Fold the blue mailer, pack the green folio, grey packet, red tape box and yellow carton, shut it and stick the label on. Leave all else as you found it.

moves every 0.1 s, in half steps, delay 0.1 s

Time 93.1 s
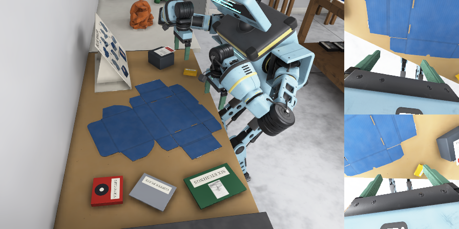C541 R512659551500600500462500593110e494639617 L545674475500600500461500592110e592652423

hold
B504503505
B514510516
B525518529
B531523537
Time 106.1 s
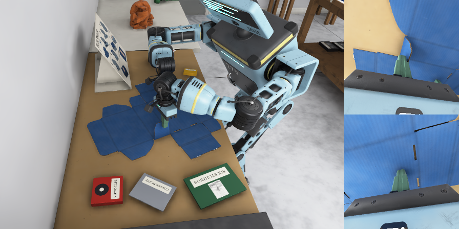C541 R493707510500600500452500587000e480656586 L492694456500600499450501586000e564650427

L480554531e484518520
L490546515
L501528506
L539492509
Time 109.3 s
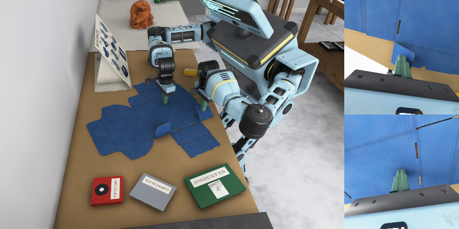C541 R493707510499600500451500587000e480656586 L537700489500600499450501586000e572654420

L495528505
L487496494
L472470485
L451468476
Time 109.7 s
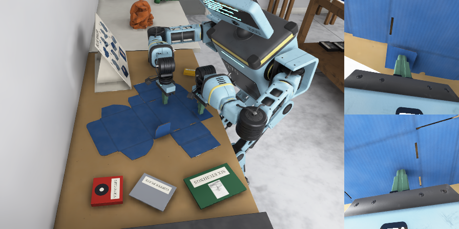C541 R493707510499600500451500587000e480656586 L535705491500600500450500586000e571657422

R502510502 L434482472500504500500
R501488510 L441492479502528504500
R501464522 L458498489503556510500e500492500
R499454540500498500500 L469500494502568512500
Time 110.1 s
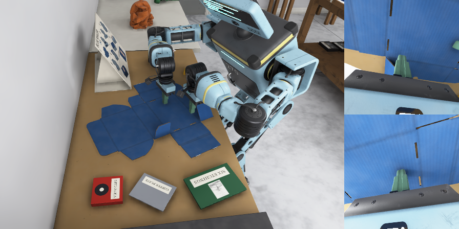C541 R493706511500600500451500587000e480655586 L524700486499600500457499590000e569654423

R501466556 L469500494502570512500
R500482564 L469502496503570510500
R502490566e500490564 L469504496503570510500
R502494566e503492568 L471506494502570512500
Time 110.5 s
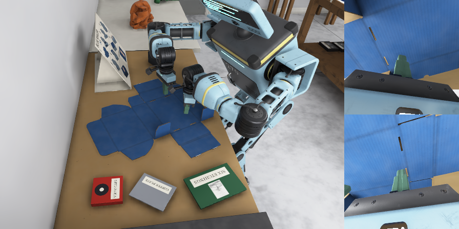C541 R493699522500600500451500587000e479652597 L517700485493600505507496600000e570654422

R503496568e507494568 L473508495502570512500
R503496568 L473512495504570512500
R503496568500498500500 L475516495503570510500
R506500566 L479518495501570510500e504508498
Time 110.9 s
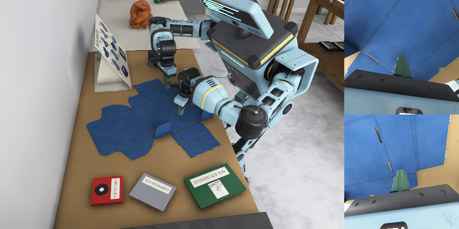C541 R494698536500600500451500587000e481651612 L511702484489599512556496583000e571656422

R512504565 L481520496501566510500e502508500
R518510564 L490526497501542508500e504514499
R521516556 L496530499e504516499
R515512534 L500522500500502500500
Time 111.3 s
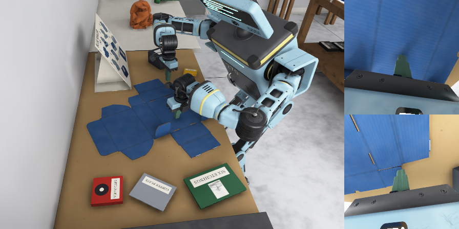C541 R497698550499600499450500586000e485651626 L507706484489598518586500552000e571659422

hold
hold
hold
hold
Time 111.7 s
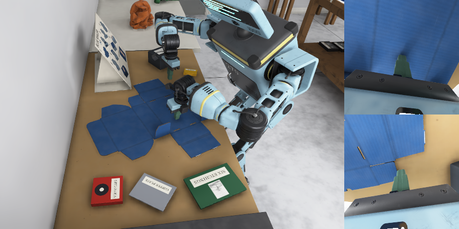C541 R499700554500600499450500586000e487651630 L507707484489598518586500550000e571659422

hold
hold
R496502501
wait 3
R502520500
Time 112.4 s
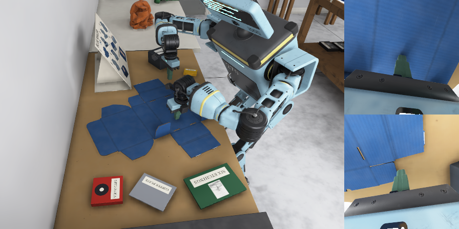C541 R498700555500600500450500586000e487652631 L507707484489598518586500550000e571659422

R502538500500502500500
R502540500
R503532496
R506518487
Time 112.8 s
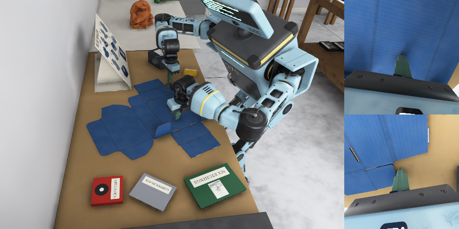C541 R499707555499600500451500587000e487654631 L507707484489598518586500550000e571659422

R509504479
R508496481
R506486485
R504470485
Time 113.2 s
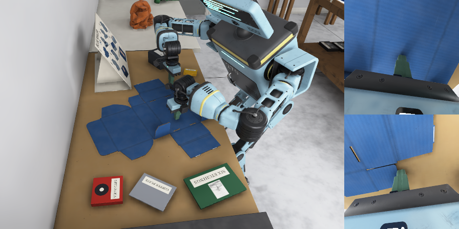C541 R501707553499600501451499587000e486655628 L507707483489598517586501551000e571659422

R506458481 L500516502
R511450472e488472473
R515446464
R522450451
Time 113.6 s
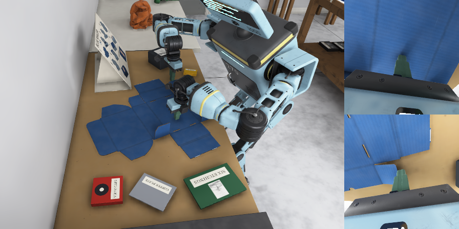C541 R502698550499600501451499587000e484652624 L507707483489598517586501551000e571659422

R529462440
R535486429
R537510429
R536528435
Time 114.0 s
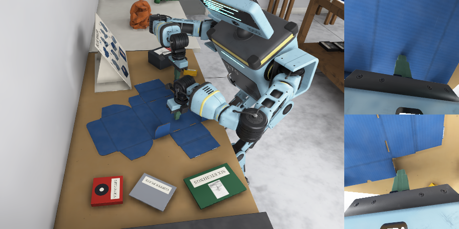C541 R509692537500600500451500587000e481648610 L507707483489598518586501551000e571659422

R533542441
R526552454e501522443
R518552469
R508544485
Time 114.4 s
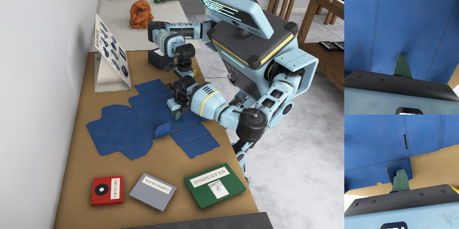C541 R515701526499600500451500587000e479651595 L507707483489598518586501551000e571659422

R495528493
R460492489498500502500
R419462484497500504500
R390468492497500504500
